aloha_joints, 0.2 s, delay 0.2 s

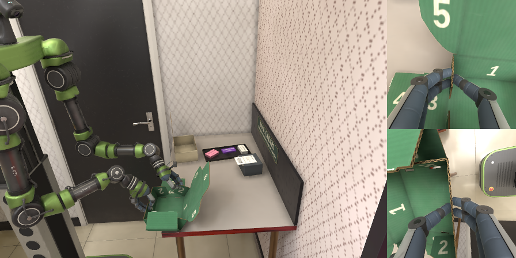R joints -38 -13 106 -38 -55 -128, 433 -43 924, 21 0 -98, -98 5 -21, 0, tips 0 -6 144, 12 7 146, -12 7 146. L joints -8 -1 93 44 -59 70, 580 89 935, 60 -3 -80, -5 -100 0, 0, tips 0 8 144, 12 -6 146, -12 -6 146. Torso joints 776. Base. Camera 693 -974 1797, -2 89 -45, 100 -1 -6
[-0.146, -0.023, 1.618, 0.764, -1.037, 1.216, 0.00, 0.000, 0.008, 0.144, 0.012, -0.006, 0.146, -0.012, -0.006, 0.146, -0.660, -0.225, 1.855, -0.671, -0.968, -2.233, 0.00, 0.000, -0.006, 0.144, 0.012, 0.007, 0.146, -0.012, 0.007, 0.146, 0.776, 0.000, 0.000, 0.000]

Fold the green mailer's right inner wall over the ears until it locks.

[-0.167, -0.168, 1.604, 0.999, -0.743, 0.801, 0.00, 0.000, -0.015, 0.130, 0.012, 0.015, 0.135, -0.012, 0.014, 0.135, -0.557, -0.114, 1.817, -0.422, -1.119, -2.457, 0.00, 0.000, 0.019, 0.129, 0.012, -0.014, 0.135, -0.012, -0.012, 0.135, 0.776, 0.000, 0.000, 0.000]
